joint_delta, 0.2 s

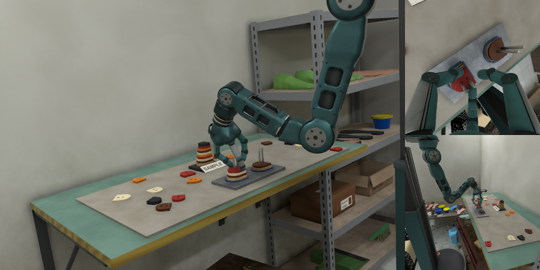R joints -25 10 114 -15 -93 162, 443 75 71, 1 -41 -91, -87 -46 20, 37, tips 0 -29 153, 18 10 150, -27 15 153. Torso joints 773. Base. Camera -428 905 409, 77 -61 -20, -64 -76 -11

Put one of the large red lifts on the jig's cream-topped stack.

R500501499500498499485t500505498i501501500m507496498 B500500500
